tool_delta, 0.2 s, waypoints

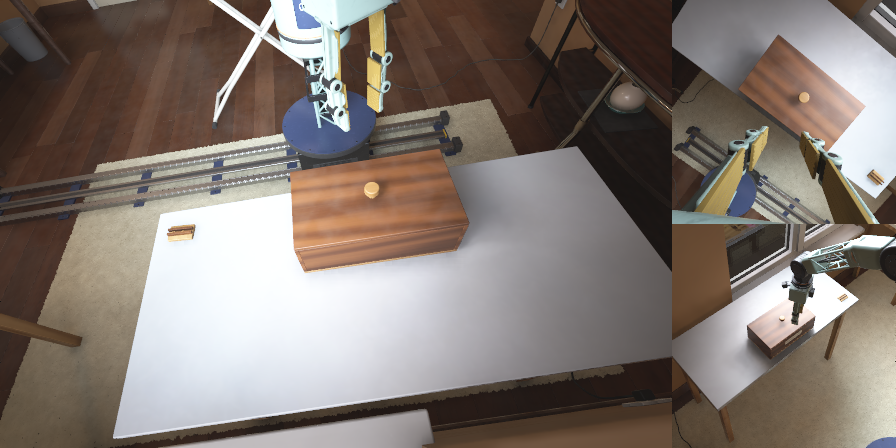R 2 372 480, 0 100 0, -81 0 -59, 64. Camera 1363, -9 84 53, 99 10 0

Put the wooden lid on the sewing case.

done
